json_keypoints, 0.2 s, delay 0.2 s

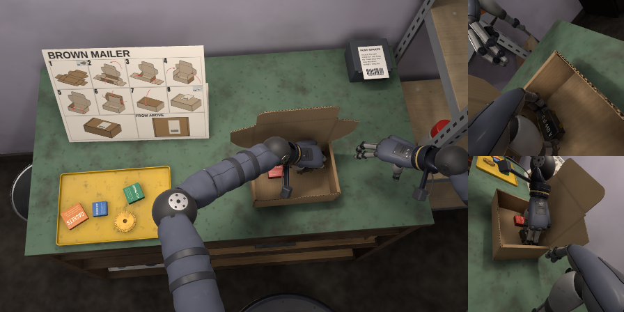R 525 -221 122, 6 7 -100, 63 77 9, 96, tips 15 -12 123, 24 105 124, 7 106 125, -10 40 66, -21 39 60. L 575 -44 30, 21 0 -98, -1 100 0, 44, tips 15 -17 124, 23 -77 125, 7 -75 125, -10 -42 56, -22 -42 51. Base. Camera 145 201 1266, 36 -3 -93, -8 -100 0
{"right": {"points": [518.4, -228.6, 242.0, 488.6, -265.4, 117.4, 561.5, -175.7, 127.5], "thumb": [14.8, -12.1, 123.0], "index": [23.9, 105.5, 124.2], "middle": [6.6, 106.3, 125.5], "ring": [-10.1, 39.7, 66.3], "little": [-21.1, 38.6, 59.7]}, "left": {"points": [550.1, -44.5, 147.6, 574.6, -12.3, 30.3, 574.9, -76.0, 30.1], "thumb": [14.9, -17.4, 124.2], "index": [23.3, -77.0, 124.9], "middle": [6.5, -75.1, 125.0], "ring": [-9.9, -42.2, 56.0], "little": [-21.7, -41.5, 50.8]}, "base": [0.0, 0.0, 0.000]}

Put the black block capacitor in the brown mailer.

{"right": {"points": [517.9, -229.0, 242.1, 488.3, -265.6, 117.5, 560.9, -176.2, 127.6], "thumb": [14.9, -11.6, 123.5], "index": [24.0, 105.6, 124.2], "middle": [6.6, 106.5, 125.5], "ring": [-10.1, 39.8, 65.9], "little": [-20.8, 38.5, 59.9]}, "left": {"points": [549.5, -44.2, 137.0, 574.6, -10.2, 19.8, 575.1, -77.6, 19.7], "thumb": [14.8, -14.7, 124.5], "index": [23.6, -79.1, 125.2], "middle": [6.1, -77.3, 125.3], "ring": [-9.9, -41.4, 56.0], "little": [-21.3, -41.5, 50.8]}, "base": [0.2, 0.0, 0.000]}
